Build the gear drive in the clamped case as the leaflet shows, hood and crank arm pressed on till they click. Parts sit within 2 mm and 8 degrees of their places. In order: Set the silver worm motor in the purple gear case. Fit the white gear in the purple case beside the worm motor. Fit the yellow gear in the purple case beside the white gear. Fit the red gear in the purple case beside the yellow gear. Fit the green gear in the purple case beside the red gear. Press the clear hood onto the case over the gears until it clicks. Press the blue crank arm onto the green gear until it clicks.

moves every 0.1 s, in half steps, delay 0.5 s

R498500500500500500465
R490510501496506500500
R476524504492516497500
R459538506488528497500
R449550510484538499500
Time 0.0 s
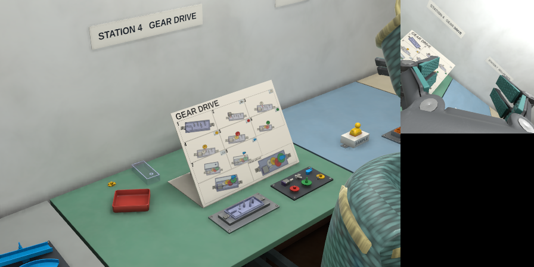C527 R624609572436510576567459562112e763630472

R445556509482544500500
R445558509480544500500
R447556511480542500500
R449558512482542502500
R449560512482544504500
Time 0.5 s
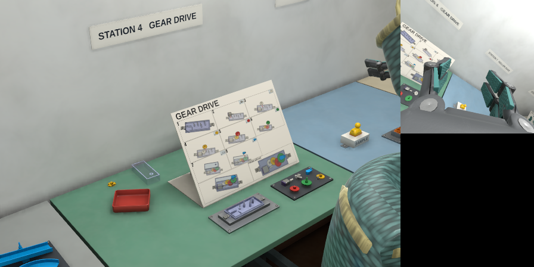C527 R615618574455519587580464549077e756617482

R447560513479544506500
R447562513479544506500
R449564514481546508500
R449566514481548510500
R449568512481548512500e373508577
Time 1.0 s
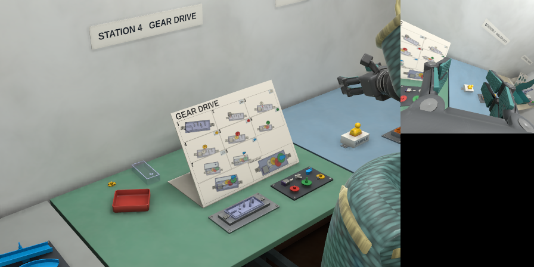C527 R601634577490535593594473520077e728592508

R449566512483546513500
R453566512485544515500e393520555
R453566510486544517500e390500537
R453568508488546517500e388484522
R453566508488546517500e398494521
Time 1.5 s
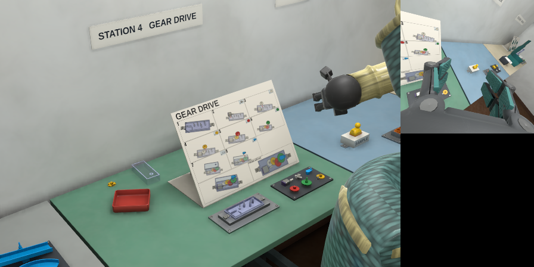C527 R588652581525552582597483481077e691585531

R457568508490546519500e408504518
R461570509492544521500e422516519
R461570507494540520500
R463574505497534516500
R467578505497520510500
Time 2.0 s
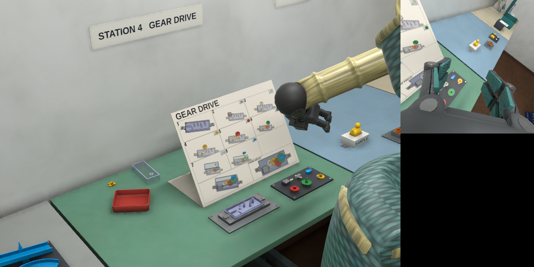C527 R575671584547566559582493443077e661586541

R472578504
R480560500
R492540501
R498518500502500502500
hold
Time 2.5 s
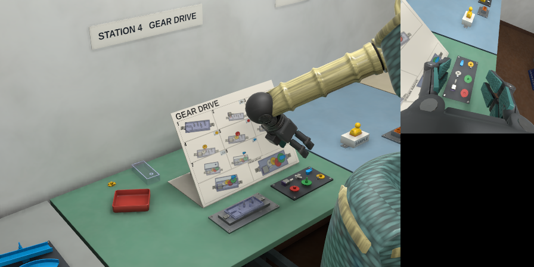C527 R565691585553575540561499421077e644596547

hold
hold
R501500508498500500460
R503506516498502500460
R501522514500504500460
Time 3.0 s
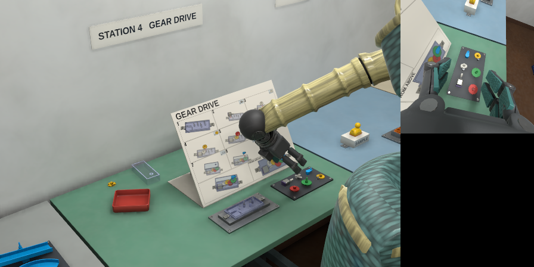C527 R563699586552575541561501421077e640601550

R499538508500502500469
R500550502
R502554500
R500542500
R498524500
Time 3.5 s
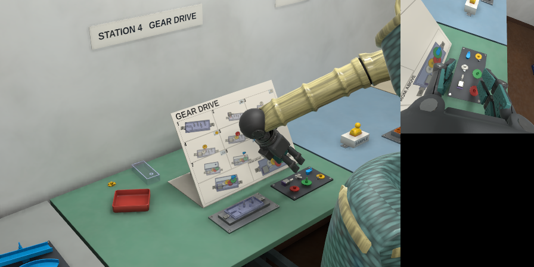C527 R563702588553575539560500420031e639603550

hold
hold
R500500500502500500472
hold
hold
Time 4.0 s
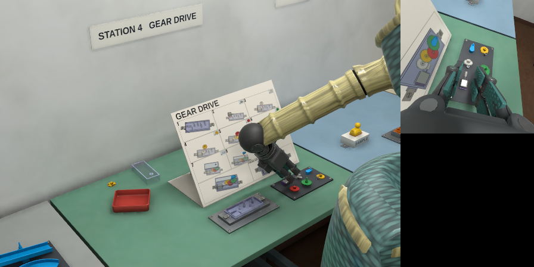C527 R564713588553575539560500420028e637609552

hold
hold
hold
R498482498e506496499
R495464493
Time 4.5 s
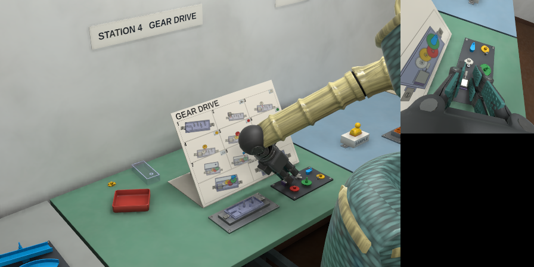C527 R564713588553575540560500420018e637609552

R480452478
R461450460
R443462445
R432476434
R426492427
R426498425e417486483
R426500427e410470472
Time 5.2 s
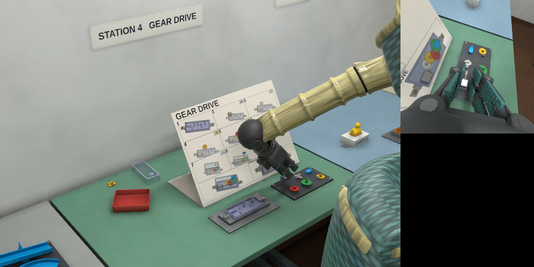C527 R561705585552575540560501420018e635605551

R426500427500498500500
R426500427
R428506429e409480462
R439514438e415482462
R450518449e438502476
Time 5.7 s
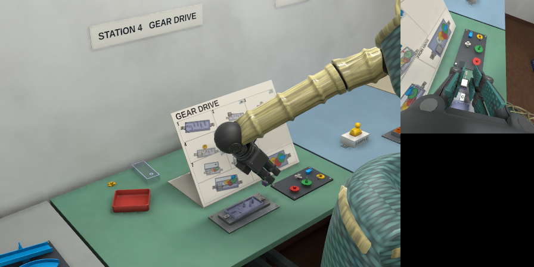C527 R540701564553575540560500420018e615600546

R472524473
R493522493
R500512498500500500500
hold
hold
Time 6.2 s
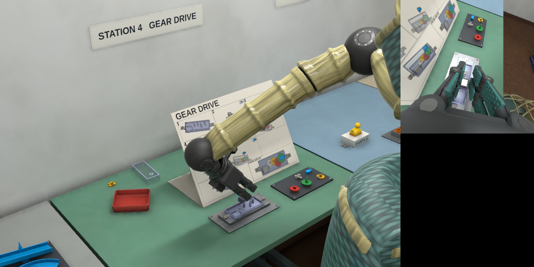C527 R522703546553574541561500421018e593597538

hold
hold
hold
R500502500
R500504502
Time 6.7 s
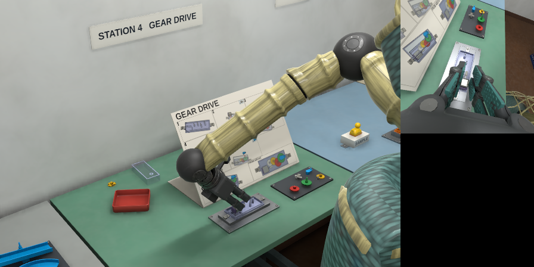C527 R521706545553574541561500421018e591599538

R500506502
R500508502
R500510500
R500510500
R500508500
R500508500
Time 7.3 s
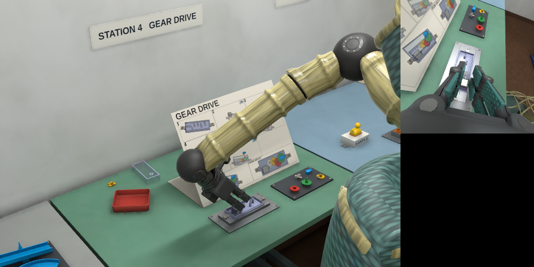C527 R521707546553574541561500421018e591600538

R500506500498500500510
R500502500498500500506
hold
hold
hold
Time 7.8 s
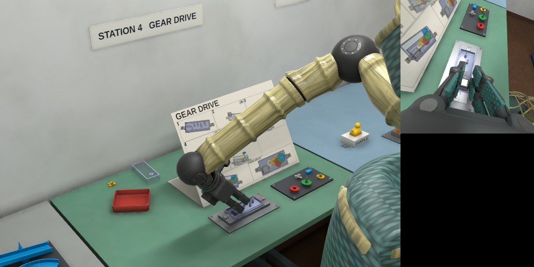C527 R521710546553574541561500421018e590601538

hold
R504486502
R511472509
R532470529500498504500
R554478549495494508507
R569486564491490513500
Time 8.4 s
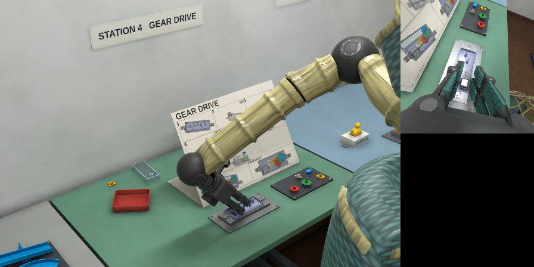C527 R521710546553575540561499421025e591602538

R576494571489486515500
R578498573488484517500e634502530
R578500573488486517500
R578502573486486517500
R576502573487484515500
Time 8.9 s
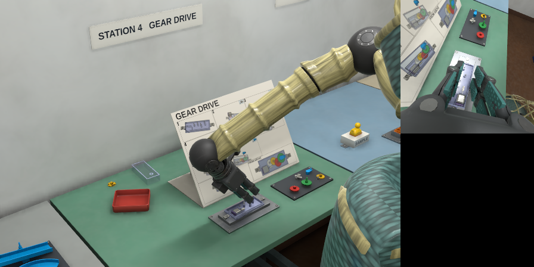C527 R532704556547579540564500423032e607596542

R576502573487484515500
R576502575487486515500
R578504575487486515500
R574506573487486515500
R565510564489488511500
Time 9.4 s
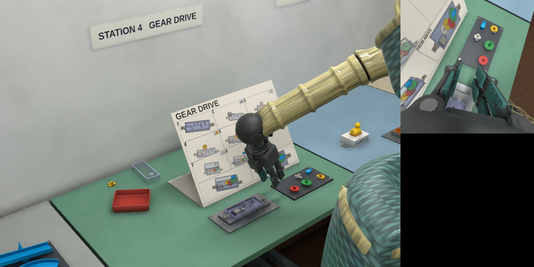C527 R555704578527590534575502434032e643598548

R554516553491492507500e560534497
R531520531
R513518513500498500500
R502510502
hold
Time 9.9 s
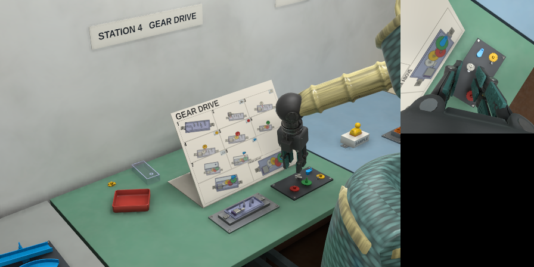C527 R573706596512596526582505443032e671605547

hold
hold
R500512498500500500487
R500522498
R500524500
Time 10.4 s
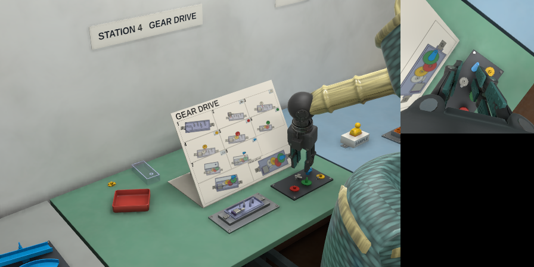C527 R577710601511596524583504445032e676609548

R500518502
R500510500
hold
hold
R500500500500500500481
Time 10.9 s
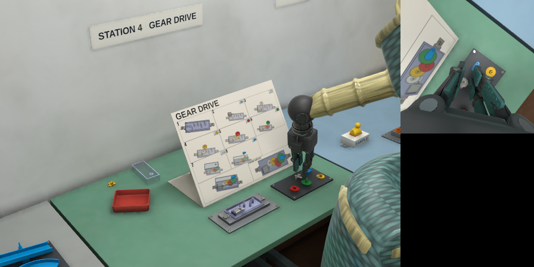C527 R577713600511597524583504445019e675611548

hold
hold
hold
hold
hold
R500496500
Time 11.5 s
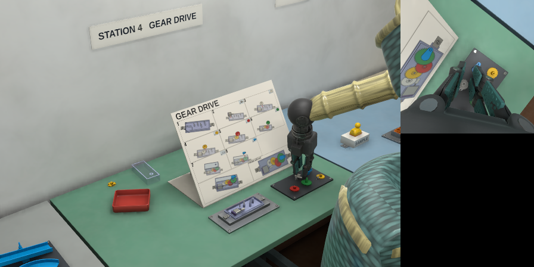C527 R577715601511596524583504445009e675611549

R500490500
R498478498
R493466493
R476458480502500498500
R455456462504502496500
R437466444509502491500
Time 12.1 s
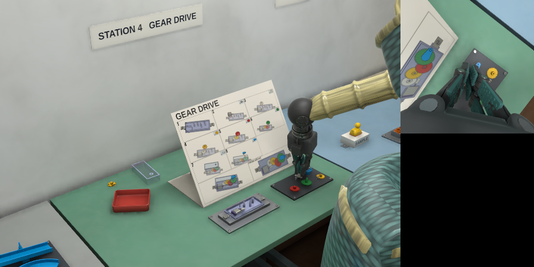C527 R577714601511596524583504445006e675611548

R425476435515502487500e415464505
R422488433517502485500
R424494433515502485500
R424496433515502485500
R422498433515502485500
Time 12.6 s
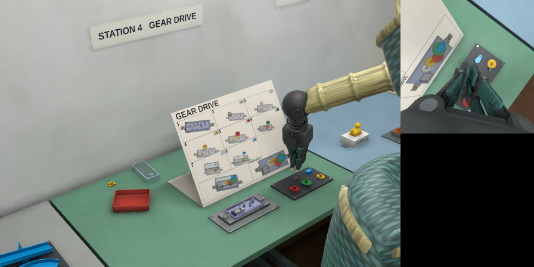C527 R569704593514595528583504444006e668603548

R422498433515502485500
R424498433515504485500
R424498433515504485500
R424500433515502485500e378500475
R433508442513500489500
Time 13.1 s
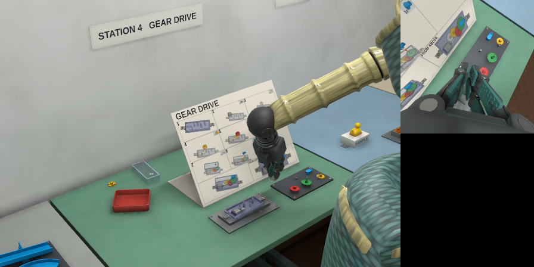C527 R548702575527587542582502443006e638595547

R448516453509500493500
R470518473
R489518491
hold
R502504500
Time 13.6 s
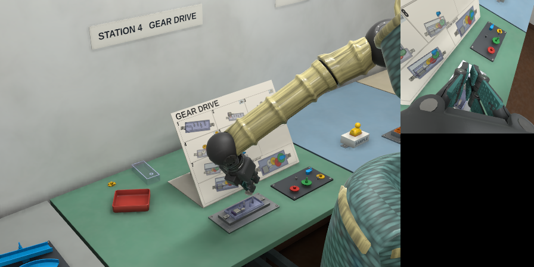C527 R527703555539575553581499441006e606593541

hold
hold
R500500500
R500504500
R500508498
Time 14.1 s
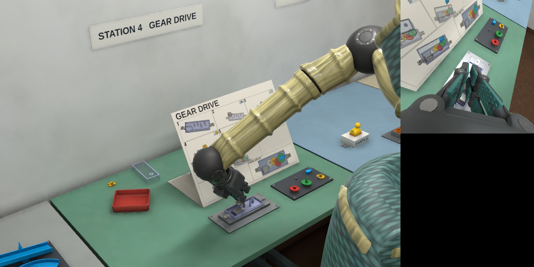C527 R524706553540574554581499441006e599596540

R500510498
R500510500
R500512500
R500510500500500500510
R500506500500500500506
hold
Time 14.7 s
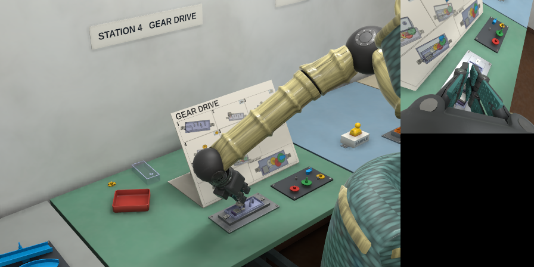C527 R524707553540574554581499441006e599597540

hold
hold
hold
hold
hold
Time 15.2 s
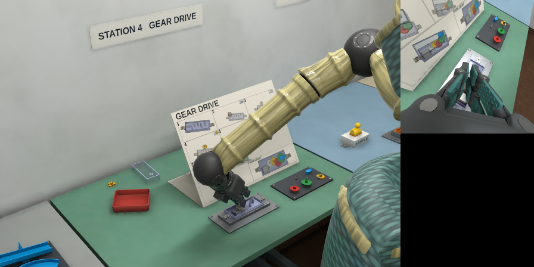C527 R524710553540574554581499441006e598598540

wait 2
R502486500
R510474505
R530472519500496500500
R551478535500492500523
R570484546500486500500
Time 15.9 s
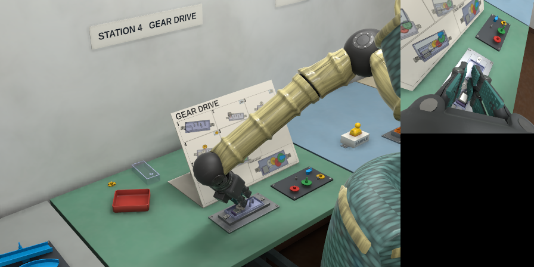C527 R524710553540574554581499441012e598598540

R580492553500478500500
R583496556500474500500
R585498556500474500500
R583500556500474500500
R583500556500474500500
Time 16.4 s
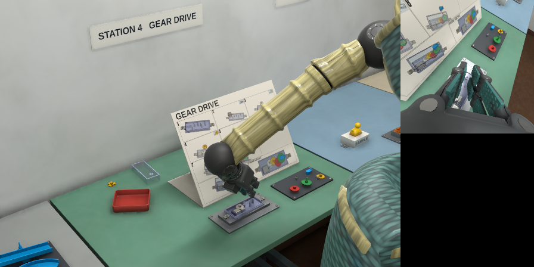C527 R534704560536574556584499446031e611592541

R583498556500476500500
R584498554500476500500
R585500556500474500500
R585500556500474500500
R585502556500474500500
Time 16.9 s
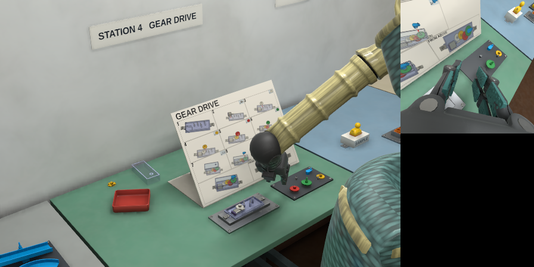C527 R559703577519575564596500471035e640587543

R580504551500476500500
R568512544500482500500
R555520535500490500500
R530524521500496500500
R509520507
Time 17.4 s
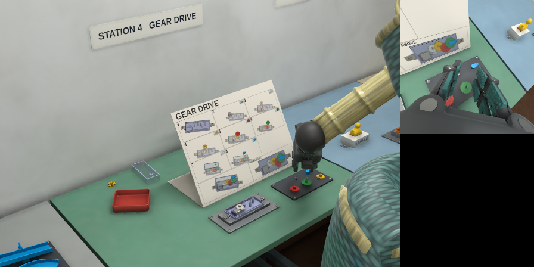C527 R580704591505575566600500493035e672587539

R500512500
hold
hold
R500514498500500500482
R500526498
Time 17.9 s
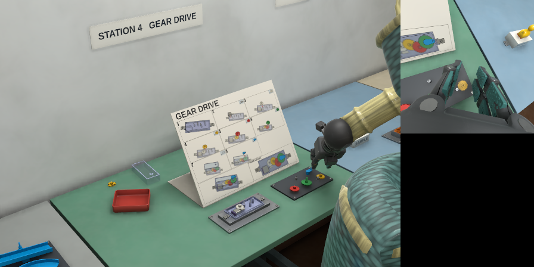C527 R592709599499575566600500502035e685592537

R500526500
R500516500
R500508498
hold
hold
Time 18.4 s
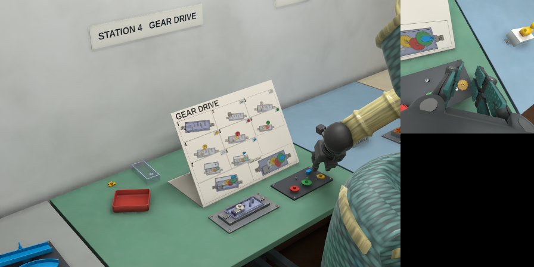C527 R592713599499575566600500502017e685594539

R498498500498500500483
R498498500
R498500500500500500500
R500500500
hold
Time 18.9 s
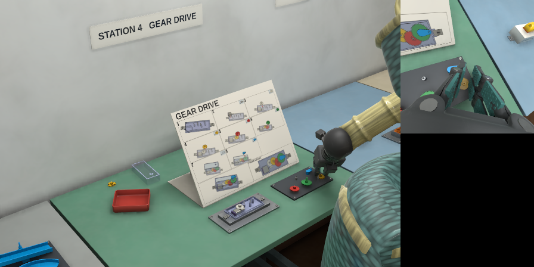C527 R592714599499575566600500502017e684596540

hold
hold
R498482498
R494462495
R479448486500498500500
R464448477500494500500
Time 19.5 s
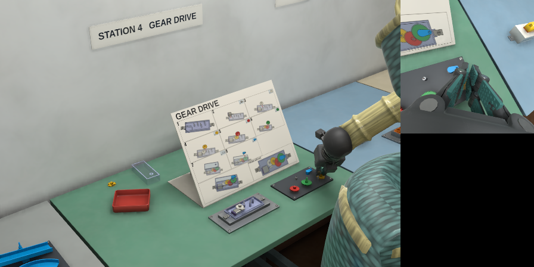C527 R592714599499575566600500502006e684595539

R452460472500482500500
R448474471500470500500
R448486469500462500500
R449492467500462500500
R447496467500462500500
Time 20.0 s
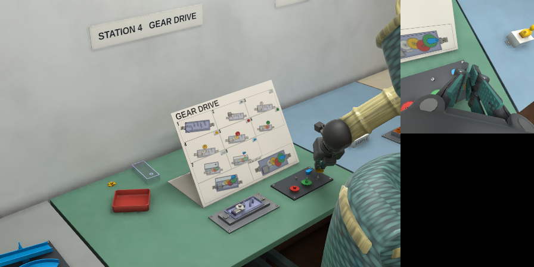C527 R587703595496575566600500506006e684589537

R447498467500462502500
R447500465500462502500
R447500465500462500500
R445500465500462500500
R445500467498462500500
